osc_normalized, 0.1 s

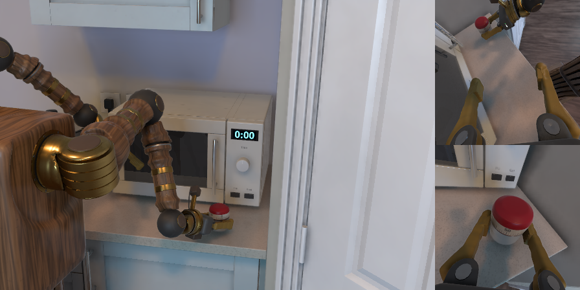R 458 -388 38, 87 -34 -34, -37 -93 0, 57. L 455 -106 153, -17 -70 -70, -97 25 -1, 100. Camera -713 -707 682, 91 25 -32, 28 -96 2

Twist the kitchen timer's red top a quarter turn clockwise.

[-0.002, -0.051, -0.003, -0.006, 0.000, -0.108, 0.05, 0.000, 0.000, 0.000, 0.000, 0.000, 0.000, -0.99]
